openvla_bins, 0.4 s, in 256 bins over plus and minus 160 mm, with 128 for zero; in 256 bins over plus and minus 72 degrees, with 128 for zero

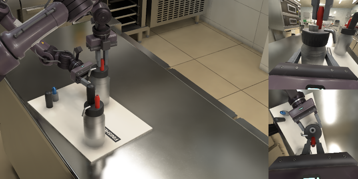R -127 -106 1577, -3 83 56, 88 -25 41, 18. L -141 -26 1655, 76 49 -42, -63 42 -66, 76. Base. Camera 1890, 4 -83 -56

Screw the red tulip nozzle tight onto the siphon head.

128 128 128 127 152 145 31 128 128 128 128 128 128 155 128 128 128
